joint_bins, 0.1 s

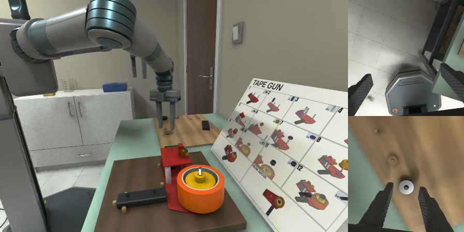R joints 104 74 -123 115 -95 71 11, 482 -462 49, 0 0 -100, 50 -87 0, 48. L joints 97 14 -85 92 -83 96 -101, 589 -12 240, 0 0 -100, 0 -100 0, 128. Torso joints 690. Base. Camera 57 -1098 334, 57 77 -30, 80 -60 -3

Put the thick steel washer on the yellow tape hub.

126 128 128 127 128 125 127 96 128 128 128 128 128 128 128 255 128 128 128 128
